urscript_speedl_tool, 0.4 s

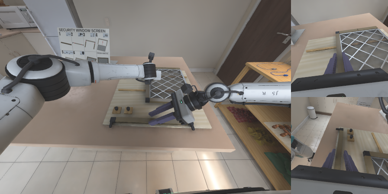R 30 378 241, -77 64 3, 3 0 100, 36. L 17 370 544, 2 64 77, 100 0 -3, 23. Base. Head -5 45. Camera 1317, 0 71 71, 100 0 0

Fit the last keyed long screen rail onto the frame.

speedl(in_tool([-0.001, 0.000, 0.003, 0.00, 0.00, 0.00]), a=5) # right
rq_move(255) # right
speedl(in_tool([0.000, 0.000, 0.000, 0.00, 0.00, 0.00]), a=5) # left
rq_move(255) # left
set_base([0.000, 0.000, 0.000])
set_head([0.00, 0.00])
